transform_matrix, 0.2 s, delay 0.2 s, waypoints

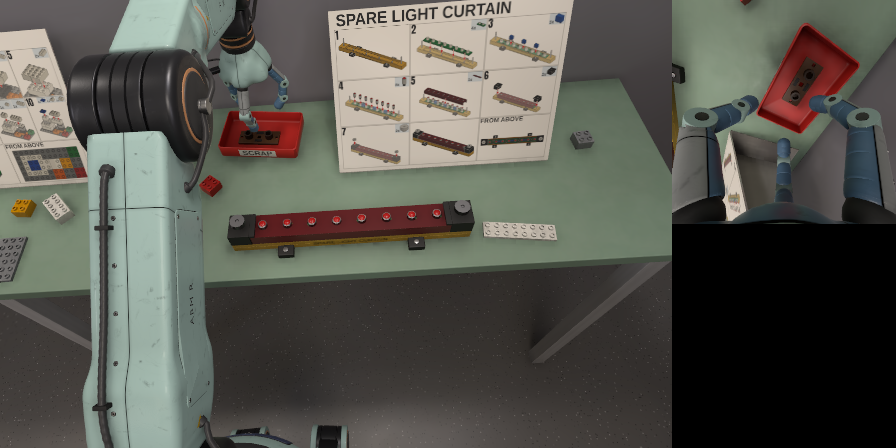R 625 -17 114, 0 0 -100, 99 -14 0, 66, tips 0 -41 147, 35 20 146, -36 20 146. Base. Camera -29 -196 722, 53 5 -85, -3 -100 -7
matrix: 0.136 0.991 0.001 0.625 0.991 -0.136 0.004 -0.017 0.004 0.000 -1.000 0.114; gripper: 0.066; thumb: 0.000 -0.041 0.147; index: 0.035 0.020 0.146; middle: -0.036 0.020 0.146
base: 0.000 0.000 0.000

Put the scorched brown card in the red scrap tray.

matrix: 0.128 0.992 0.007 0.545 0.992 -0.128 -0.001 -0.017 0.000 0.007 -1.000 0.163; middle: -0.036 0.021 0.146
base: 0.000 -0.001 0.000
